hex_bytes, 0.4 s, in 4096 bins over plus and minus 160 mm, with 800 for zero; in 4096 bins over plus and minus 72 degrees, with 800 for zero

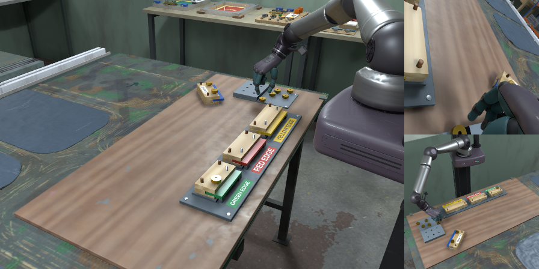R 242 551 1304, 0 100 0, -92 0 -39, 19, tips 15 23 125, 15 71 126, 7 43 74, -10 40 66, -22 39 59. Base. Camera 602, 1 50 87, 100 -1 0

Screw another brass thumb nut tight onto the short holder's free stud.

7F98119097FF8027E6CD9800800800800800800800800800800800800800800800800800800
